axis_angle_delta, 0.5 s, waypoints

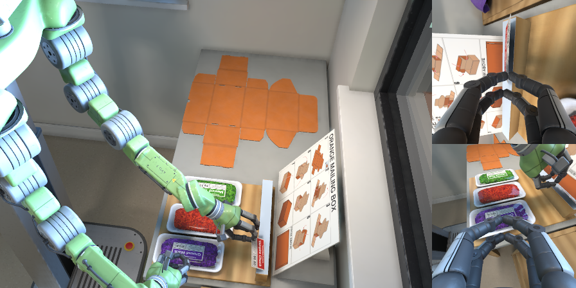R 476 -235 903, 19 77 -61, 97 -25 0, 0, tips 18 -9 146, 18 4 146, -18 7 146, -18 -6 146. L 686 -94 881, 77 0 -64, -64 1 -77, 0, tips 19 12 144, 18 0 143, -18 -6 145, -18 5 145. Base. Camera 648 -815 2104, -8 66 -75, 99 13 1

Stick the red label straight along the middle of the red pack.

right position: 0.0 0.1 0.0; thumb: 0.0 0.2 -0.1; index: 0.0 -0.4 -0.1; middle: 0.0 -0.3 -0.1; ring: 0.0 0.4 -0.1
left position: -3.4 2.1 2.0; rotation: 0.08 0.14 -0.99 23.5; thumb: 0.0 -0.7 -0.2; index: 0.0 1.0 -0.4; middle: 0.0 1.5 -0.7; ring: 0.0 -1.6 -0.8
base: 0.0 0.0 0.0
